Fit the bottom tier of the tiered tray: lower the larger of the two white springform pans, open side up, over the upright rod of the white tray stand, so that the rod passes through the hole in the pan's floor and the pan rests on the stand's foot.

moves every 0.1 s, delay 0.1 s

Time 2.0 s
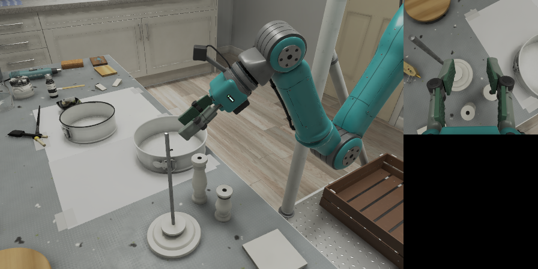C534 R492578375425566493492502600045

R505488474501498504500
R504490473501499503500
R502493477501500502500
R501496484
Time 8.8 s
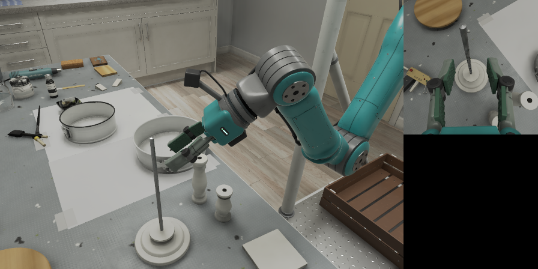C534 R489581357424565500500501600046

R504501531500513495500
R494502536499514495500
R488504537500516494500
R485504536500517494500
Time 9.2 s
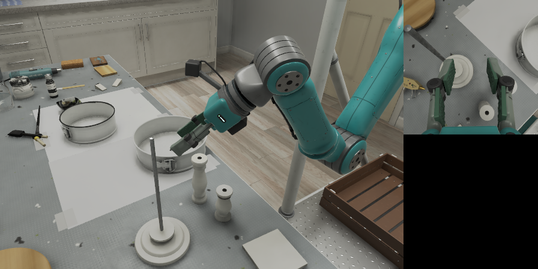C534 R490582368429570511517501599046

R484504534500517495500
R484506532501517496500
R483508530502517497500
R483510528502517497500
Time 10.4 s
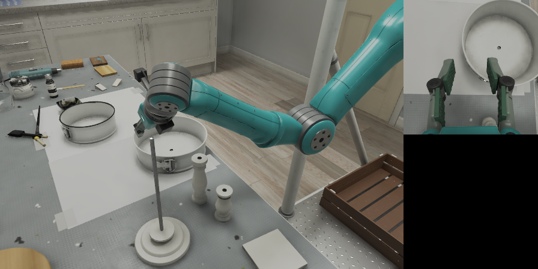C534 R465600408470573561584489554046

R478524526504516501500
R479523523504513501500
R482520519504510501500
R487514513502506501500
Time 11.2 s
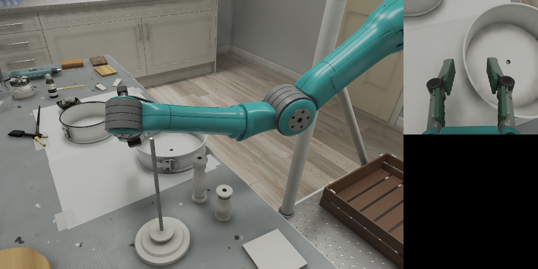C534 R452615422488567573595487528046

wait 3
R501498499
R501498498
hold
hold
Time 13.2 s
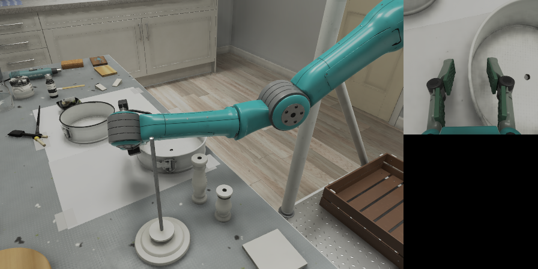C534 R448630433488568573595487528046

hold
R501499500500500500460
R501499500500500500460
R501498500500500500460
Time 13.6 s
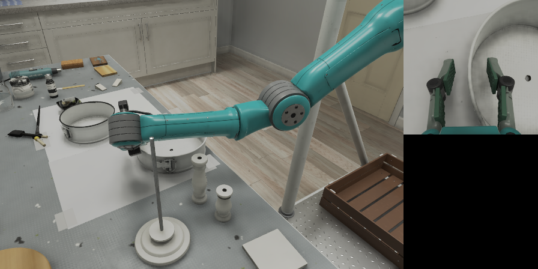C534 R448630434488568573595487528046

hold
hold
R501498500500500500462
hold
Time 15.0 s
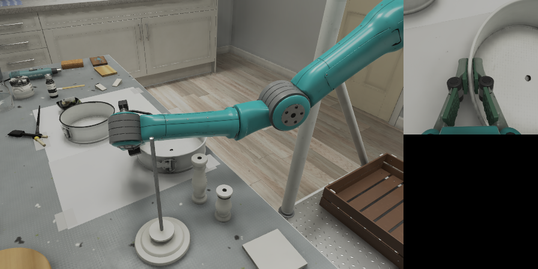C534 R448630433488568573595487528006

hold
R501494500
R502488500
R502478499500500500500
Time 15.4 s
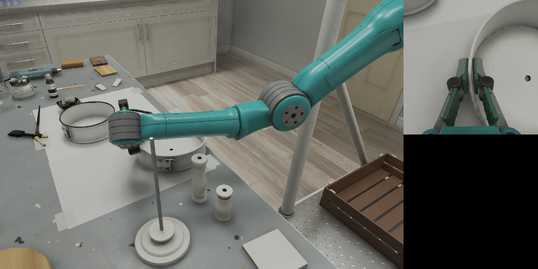C534 R448629434487568573595487528006

R501469497
R502461494500498499500
R503456491500495499500
R503456489500493498500
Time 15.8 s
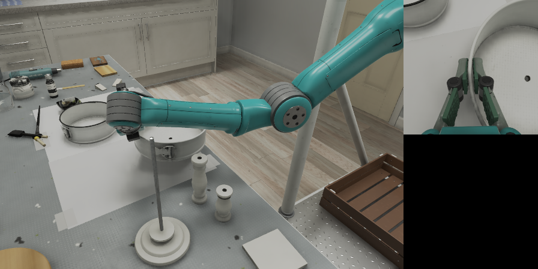C534 R448615432485568572594488531006

R504458486500492498500
R505458482499491499500
R505459478499490499500
R506460475500489499500
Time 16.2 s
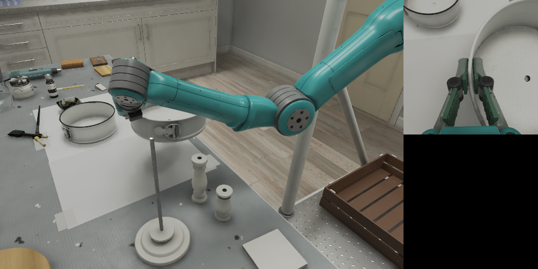C534 R450599426477569568590488542006

R506461472500489499500
R507463468500488499500
R508464466501487499500
R509466463501487500500
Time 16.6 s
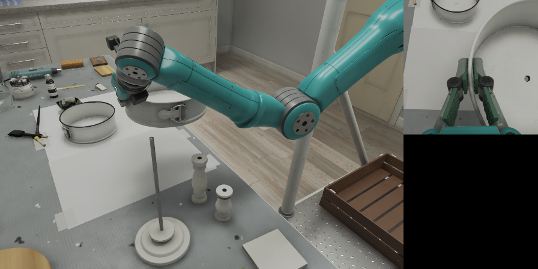C534 R452580411464570562579488560006

R509467460500487500500
R510469459501488500500
R510471458502488500500
R510473458502489500500
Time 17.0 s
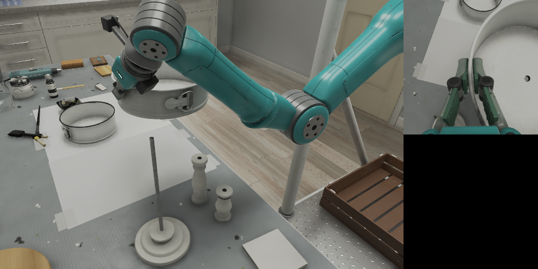C534 R456567393452569554566488574006

R510474459501490500500
R508477465501492500500
R507482473501495500500
R505487482501497500500
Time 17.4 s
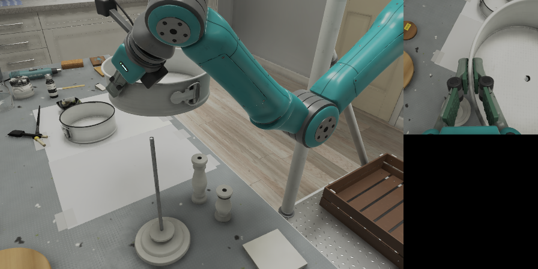C534 R459557376444568547555488583006

R504492490501498500500
R502496496
hold
R501498501502500499500
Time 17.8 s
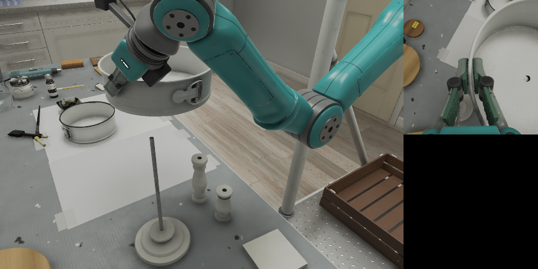C534 R460554371443568546553488584006

hold
hold
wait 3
R501498502
hold
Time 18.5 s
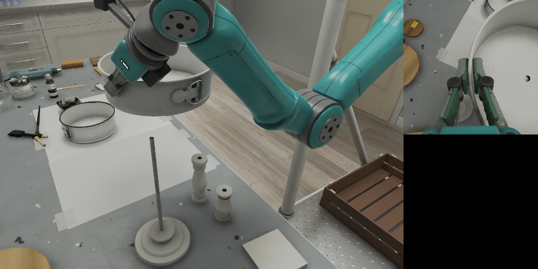C534 R460554371443567547553487584006

hold
hold
R502498496501499499500
R503498490
R504498481501498499500
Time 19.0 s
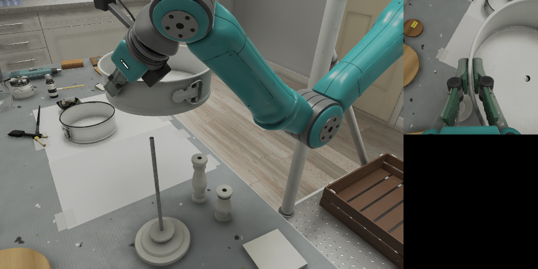C534 R460554371443568547553487584006

R505498473501496499500
R506498463501494499500
R507499455501492499500
R508499451501491499500
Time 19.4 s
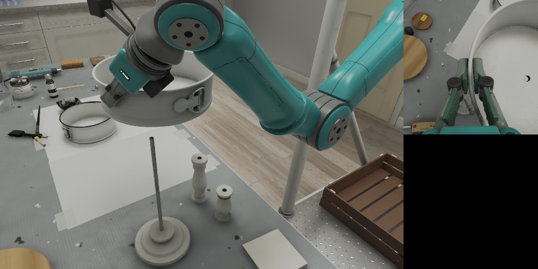C534 R462554359441568543548486587006

R509499451501491499500
R508499455501492500500
R507501462501494500500
R505504474
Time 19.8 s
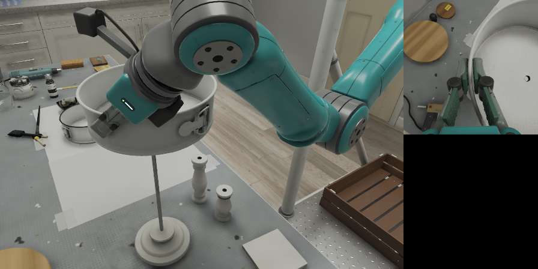C534 R464555339437568537538486592006

R503506484
R502505493
R501501499
R501499501
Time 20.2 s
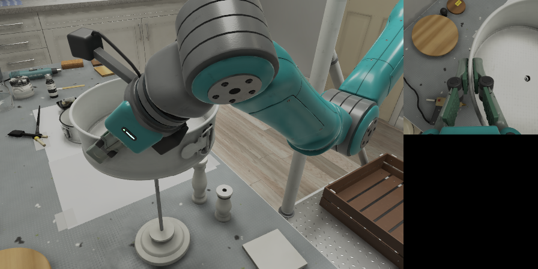C534 R466558328435568534534486593006

hold
hold
hold
R501498503
R502499504
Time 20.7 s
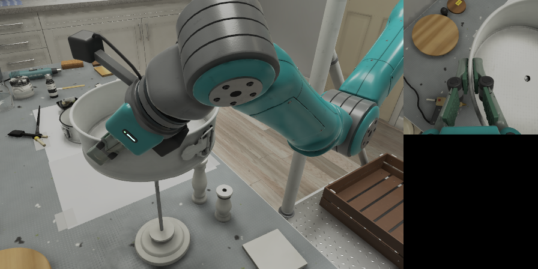C534 R466558328435568534534486593006

R502500503
R501500502
R501501501
R501503501
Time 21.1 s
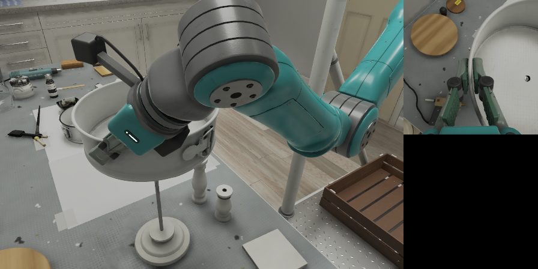C534 R466559329435568534534486593006

R501503501
R501502501
hold
R501499501
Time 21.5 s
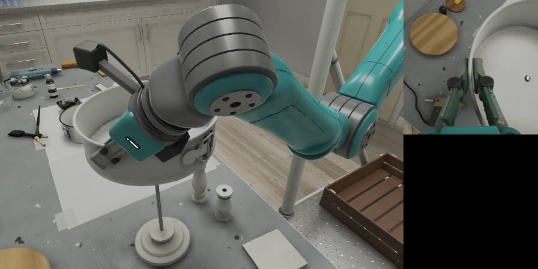C534 R466561329435568534534486593006

hold
hold
R501501501
R501505501
R501512501
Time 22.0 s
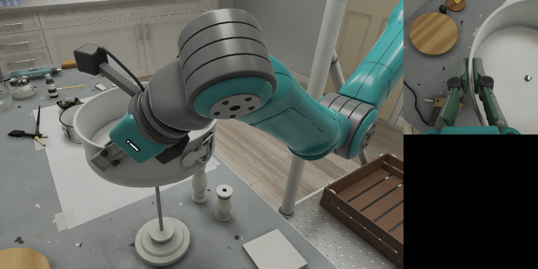C534 R466562329435568534534486593006

R501519501
R501526501
R501531501
R502536501
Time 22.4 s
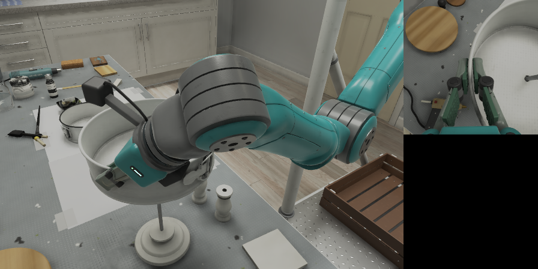C534 R466573329435568534534486593006

R502538501
R501538501
R501538501
R501538500
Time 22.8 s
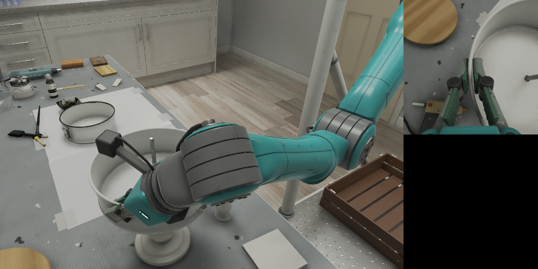C534 R466591329435568534534486593006

R502538500
R502537501
R501536501
R501530501
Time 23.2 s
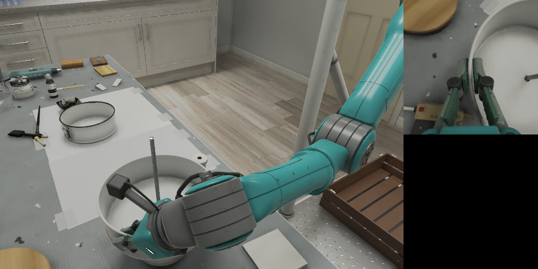C534 R466607329435568534534486593006

R501524501
R501517501
R501510501
R501505501
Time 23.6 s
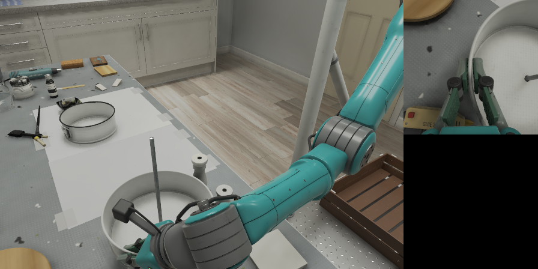C534 R466619329435568534534486593006

R501502500
R501500500
hold
hold
R501499501500500500539
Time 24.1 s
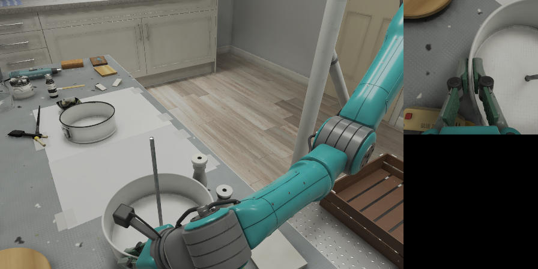C534 R466622329435568534534485593006

hold
R501499501500500500500
hold
hold
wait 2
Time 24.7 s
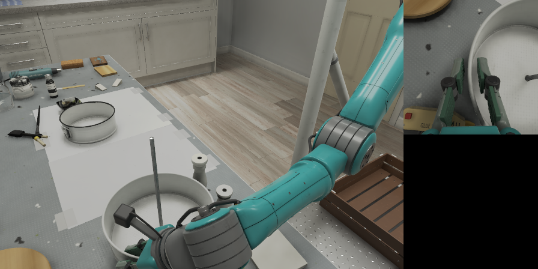C534 R466622329435568534534485593019

hold
R501498501
R502494500
R503489499
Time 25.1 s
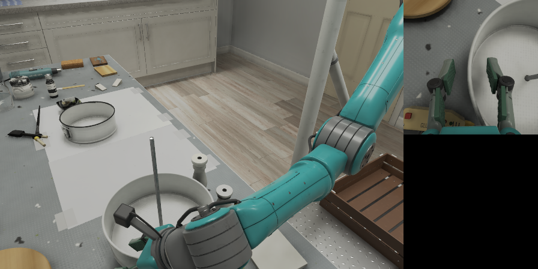C534 R466621329435568535534485593045

R506479496
R509470494
R513462491
R516459490
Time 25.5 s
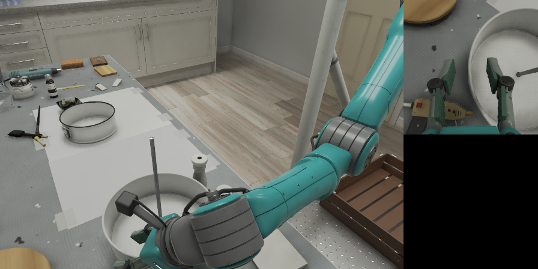C534 R469613327435568534534486593045

R516463490
R514469491
R510478494
R506487497
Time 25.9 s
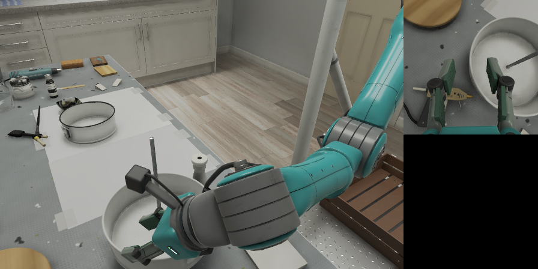C534 R475597322435568534534486593045

R503494499
hold
hold
hold
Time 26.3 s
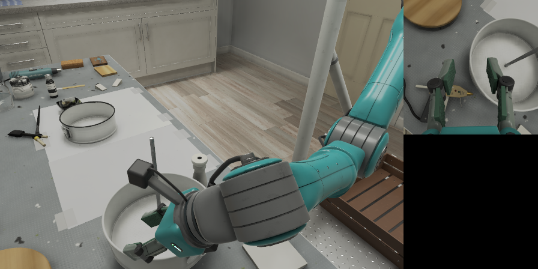C534 R477594321435568534534485593045

R501498501
hold
hold
hold
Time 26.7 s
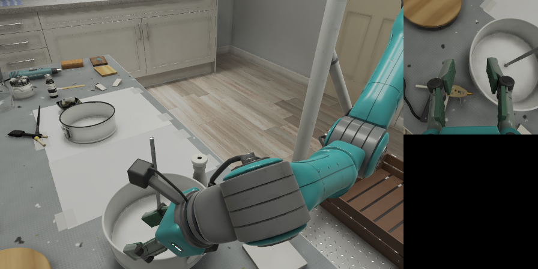C534 R477594321435568534534485593045

hold
hold
hold
hold
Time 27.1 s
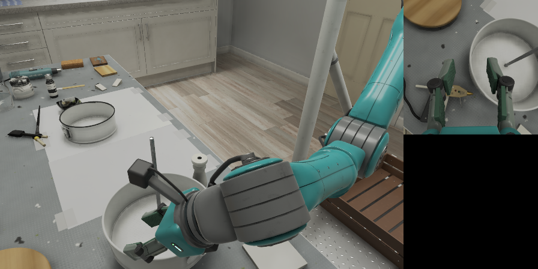C534 R477594321435568534534485593045

done
